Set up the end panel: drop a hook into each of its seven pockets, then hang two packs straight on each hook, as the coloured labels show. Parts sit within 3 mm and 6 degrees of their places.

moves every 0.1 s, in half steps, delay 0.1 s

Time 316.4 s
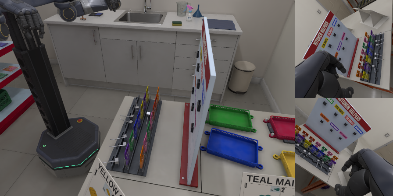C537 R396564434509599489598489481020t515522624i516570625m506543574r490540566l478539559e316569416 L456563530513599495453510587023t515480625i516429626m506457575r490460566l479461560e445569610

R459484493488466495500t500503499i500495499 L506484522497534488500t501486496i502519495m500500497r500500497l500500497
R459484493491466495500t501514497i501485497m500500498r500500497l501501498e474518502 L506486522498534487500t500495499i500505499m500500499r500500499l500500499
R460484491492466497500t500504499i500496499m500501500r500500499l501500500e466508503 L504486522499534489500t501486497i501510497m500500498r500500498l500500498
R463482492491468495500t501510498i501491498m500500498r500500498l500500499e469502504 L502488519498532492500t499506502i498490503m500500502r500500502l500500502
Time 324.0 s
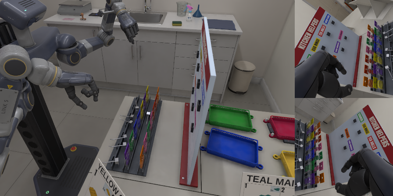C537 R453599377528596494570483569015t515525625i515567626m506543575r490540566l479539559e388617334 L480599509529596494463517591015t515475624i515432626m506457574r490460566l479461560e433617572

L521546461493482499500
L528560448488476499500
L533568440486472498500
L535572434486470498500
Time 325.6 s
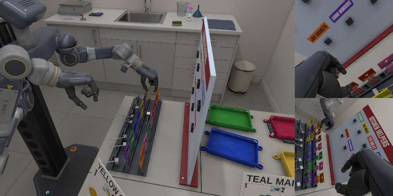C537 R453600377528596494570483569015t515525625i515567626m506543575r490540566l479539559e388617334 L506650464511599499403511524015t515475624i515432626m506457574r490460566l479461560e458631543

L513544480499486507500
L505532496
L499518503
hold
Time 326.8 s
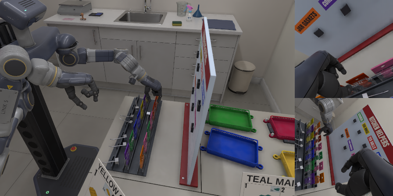C537 R453600377528596495570483569015t515525625i515567626m506543575r490540566l479539559e388617334 L509661459505600500401505512015t515475624i515432626m506457574r490460566l479461560e460633536

hold
L500512500
L499524498
L500526500
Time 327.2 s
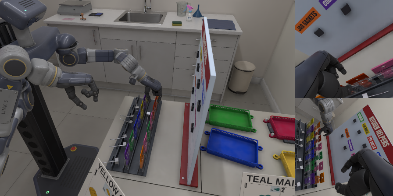C537 R453600377528596495570483569015t515525625i515567626m506543575r490540566l479539559e388617334 L510662459505600500401505511015t515475624i515432626m506457574r490460566l479461560e460634536

L498522501
L499514503
hold
hold
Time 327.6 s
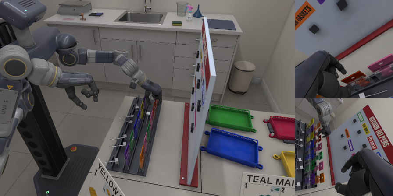C537 R453600377528596495570483569015t515525625i515567626m506543575r490540566l479539559e388617334 L510667459505600500401505511015t515475624i515432626m506457574r490460566l479461560e460637536

hold
Lt500495500i500506500
hold
Li500507500
Lt500496500i501507500
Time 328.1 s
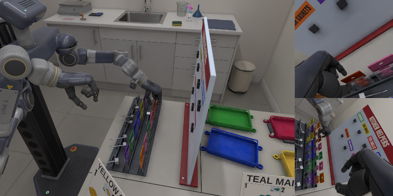C537 R453600377528596495570483569015t515525625i515567626m506543575r490540566l479539559e388617334 L510667459505600500401505511010t515471624i515436626m506457574r490460566l479461560e459637536

Li501507500
Lt500496500i501507499
Lt500496500i501507499
Lt500496500
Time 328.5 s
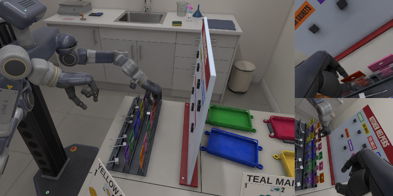C537 R453600377528596495570483569015t515525625i515567626m506543575r490540566l479539559e388617334 L510667459505600500401505511002t515467624i516444626m506457574r490460566l479461560e459637536

Lt500496500
Lt500495500
Lt500498499i500502499l500500499
Lt501494498i501507498m500500497r500500497l500500497
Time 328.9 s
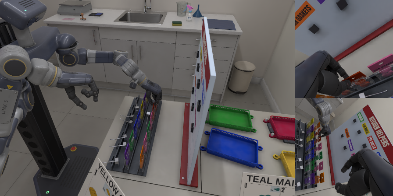C537 R453600377528596495570483569015t515525625i515567626m506543575r490540566l479539559e388617334 L510667459505600500401505511000t515463625i517448626m506457574r490460566l479461560e459637536

L498490501i501508497l501500497
L498476501m500500497r500500497
L498460501t500493498m500500497r500500497l501499497
L498450501m500500497r500500497e507470497
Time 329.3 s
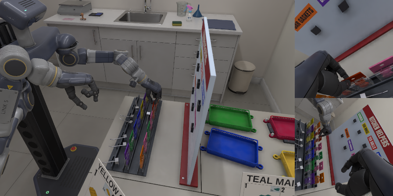C537 R453600377528596495570483569015t515525625i515567626m506543575r490540566l479539559e388617334 L510664459505600500401505511000t515463624i517449625m506456571r490460563l479461557e460636535

L504448500m500500497r500500497e508468494
L519454498m500500497r500500497l500500498e509472487
L539474494e510480480
L563500487t501494498m500500497r500499498l500499498e509494473
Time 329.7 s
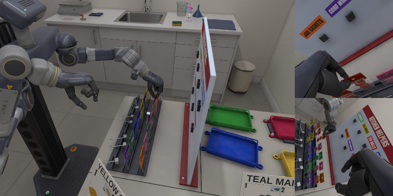C537 R453599377528596495570483569015t515525625i515567626m506543575r490540566l479539559e388617334 L513654458505600500401505511000t515463624i517449625m506456567r491460559l479460554e462630534

L559526489e507506474
L533544495
L511550499m500499499r499499499
L501546502
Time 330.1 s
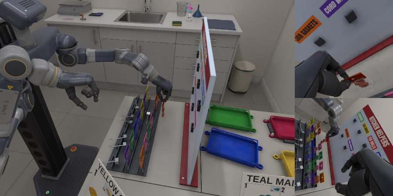C537 R453600377528596495570483569015t515525625i515567626m506543575r490540566l479539559e388617334 L523660456504600500401504512000t515463624i517449625m506456565r491459558l479459552e463630529

L499538503
L498528501
L498516501
L498506501
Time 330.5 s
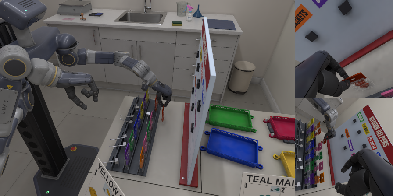C537 R453600377528596495570483569015t515525625i515567626m506543575r490540566l479539559e388617334 L523668456505600500401505511000t515463624i517449625m506455564r490459557l479459552e462635530

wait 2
Lt501497499i501503499
Lt499500500i500501500
Lt500501500i500498500
Lt500503500i499497500
